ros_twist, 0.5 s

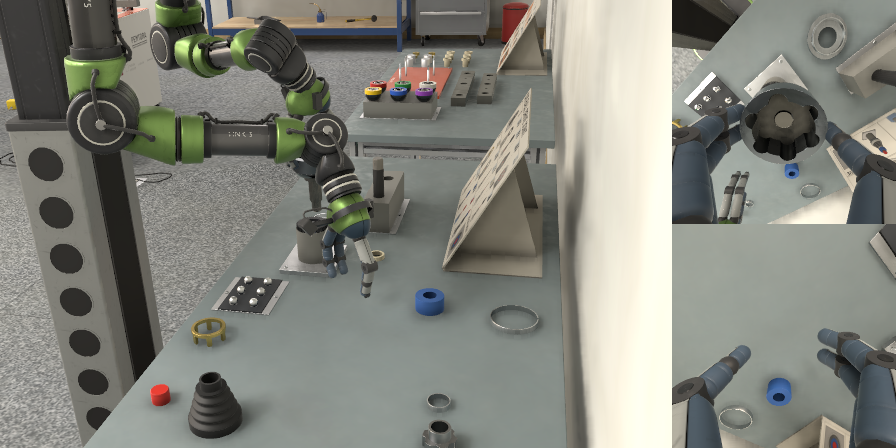R 415 -192 101, 0 0 -100, -60 80 0, 69, tips 0 -44 145, 12 42 146, -12 42 146. L 322 84 224, 1 1 -100, 80 60 1, 76, tips 0 47 145, 12 -46 146, -12 -46 146. Base. Camera 523 -1303 706, -11 91 -41, 99 9 -5

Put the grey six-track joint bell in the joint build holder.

right_twist: {linear: {x: 0.000, y: -0.001, z: 0.000}, angular: {x: 0.00, y: 0.00, z: 0.00}}
right_gripper: {position: 0.069}
right_thumb: {thumb_x: 0.000, thumb_y: 0.000, thumb_z: 0.000}
right_index: {index_x: 0.000, index_y: 0.000, index_z: 0.000}
right_middle: {middle_x: 0.000, middle_y: 0.000, middle_z: 0.000}
left_twist: {linear: {x: -0.005, y: -0.011, z: -0.003}, angular: {x: 0.00, y: 0.00, z: 0.00}}
left_gripper: {position: 0.061}
left_thumb: {thumb_x: 0.000, thumb_y: 0.000, thumb_z: 0.000}
left_index: {index_x: 0.000, index_y: 0.000, index_z: 0.000}
left_middle: {middle_x: 0.000, middle_y: 0.000, middle_z: 0.000}
cmd_vel: {linear: {x: 0.000, y: 0.000}, angular: {z: 0.000}}
